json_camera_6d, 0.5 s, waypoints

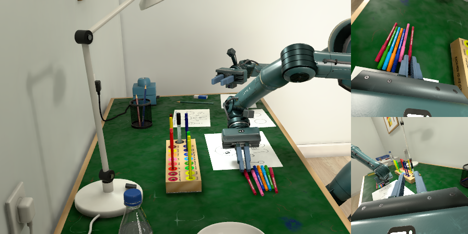R 156 -128 1612, -57 29 -77, -82 -15 55, 26. L 203 146 1301, 6 86 -51, -100 6 -2, 8. Base. Camera 594, -4 -94 -33
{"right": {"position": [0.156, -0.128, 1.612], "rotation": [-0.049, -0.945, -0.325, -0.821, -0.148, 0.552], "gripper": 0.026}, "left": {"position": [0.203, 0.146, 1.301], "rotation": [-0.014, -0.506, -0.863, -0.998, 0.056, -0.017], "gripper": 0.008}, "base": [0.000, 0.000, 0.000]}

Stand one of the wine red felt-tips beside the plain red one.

{"right": {"position": [0.157, -0.127, 1.612], "rotation": [-0.055, -0.945, -0.323, -0.821, -0.141, 0.554], "gripper": 0.026}, "left": {"position": [0.191, 0.118, 1.291], "rotation": [0.034, -0.463, -0.886, -0.998, 0.035, -0.056], "gripper": 0.000}, "base": [0.000, 0.000, 0.000]}
